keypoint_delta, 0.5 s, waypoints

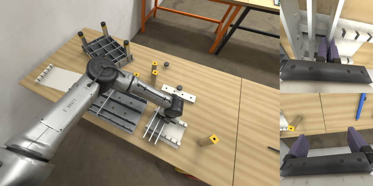R 539 397 53, 0 100 0, 92 0 -39, 94. L 150 658 210, 0 100 0, 87 0 -49, 6. Base. Head 23 60. Camera 707, 0 87 50, 100 0 0

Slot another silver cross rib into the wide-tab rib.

R500500500 L499466501495500503505500497 B500500500
